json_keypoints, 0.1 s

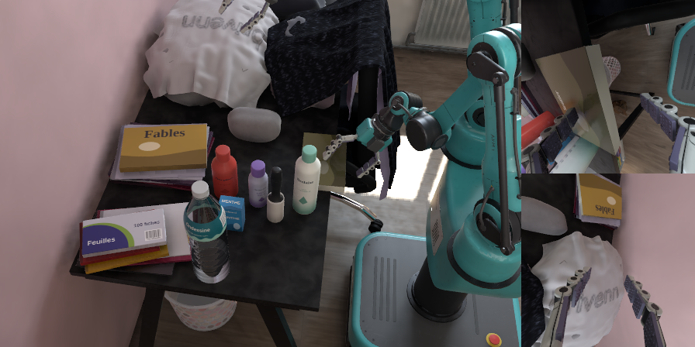R 719 -309 1051, 65 13 -75, 76 -9 65, 65. L 382 -92 742, 53 18 -83, -84 -5 -55, 110. Camera 448 903 1905, 11 -62 -78, -99 -16 0
{"right": {"points": [640.5, -324.0, 1140.8, 686.8, -305.1, 1023.7, 751.1, -312.7, 1078.9]}, "left": {"points": [318.4, -114.6, 841.7, 327.5, -95.7, 706.8, 436.3, -89.2, 777.8]}}

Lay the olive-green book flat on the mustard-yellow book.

{"right": {"points": [640.3, -323.7, 1141.1, 686.6, -305.0, 1024.0, 750.9, -312.5, 1079.1]}, "left": {"points": [337.6, -114.4, 845.5, 346.1, -95.4, 710.6, 455.2, -88.9, 781.1]}}
